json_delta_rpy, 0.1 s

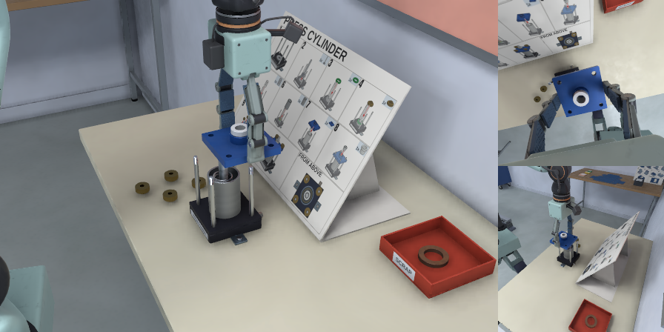R 416 253 1000, 0 0 -100, 22 -97 0, 95. Base. Camera 256 -566 1474, 17 83 -54, 98 -21 -1

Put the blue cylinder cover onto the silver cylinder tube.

{"arm": {"position": {"x": -5.9, "y": 11.6, "z": -3.0}, "rotation": {"roll": -0.2, "pitch": 0.0, "yaw": -0.1}, "grip": 0.62}}
